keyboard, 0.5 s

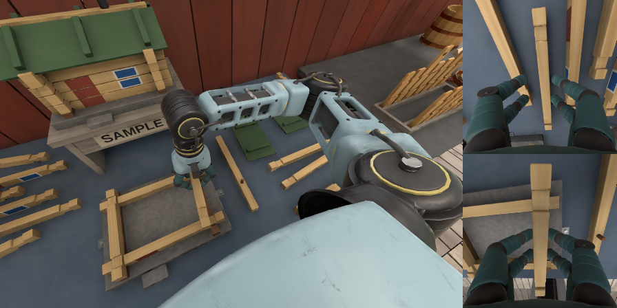R -98 435 228, -8 100 -3, 94 9 33, 15, tips 19 -15 130, 19 17 131, -19 16 130, -19 -15 130. L -612 461 112, 2 100 0, -31 1 95, 35, tips 18 25 131, 19 -26 131, -19 -26 131, -19 26 131. Base. Camera 1338, 0 81 58, 100 0 0

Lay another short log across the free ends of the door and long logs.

R> d1 f13 s3 q2 x15 L> a8 f16 q2 x1
